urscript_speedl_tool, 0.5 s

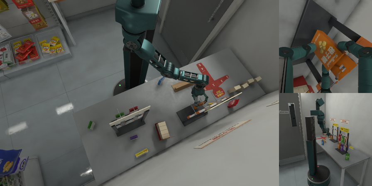R 564 1117 339, 31 71 -64, 32 -71 -63, 57, tips 0 -32 151, 34 20 152, -34 20 152. Base. Camera 1226, 6 94 35, 100 -7 0

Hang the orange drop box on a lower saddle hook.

speedl(in_tool([0.000, -0.002, 0.006, 0.00, 0.00, 0.00]), a=5)
rq_move(182)
set_thumb([0.000, 0.000, 0.000])
set_index([0.000, 0.000, 0.000])
set_middle([0.000, 0.000, 0.000])
set_base([0.000, 0.000, 0.000])
